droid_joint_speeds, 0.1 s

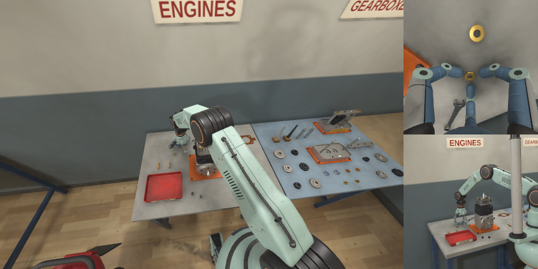R joints -23 61 66 -3 47 9, 570 250 0, 0 0 -100, 96 27 0, 32, tips 0 -25 133, 21 12 133, -21 12 133. Torso joints 296. Base. Head -8 50. Camera 47 199 744, 64 -9 -77, -14 -99 0

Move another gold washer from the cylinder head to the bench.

[-0.01, -0.18, 0.10, 0.00, 0.09, 0.00, 0.78, 0.000, 0.025, -0.001, -0.010, -0.002, 0.000, 0.016, -0.002, 0.000, 0.000, 0.000, 0.000, 0.00, 0.00, 0.00]
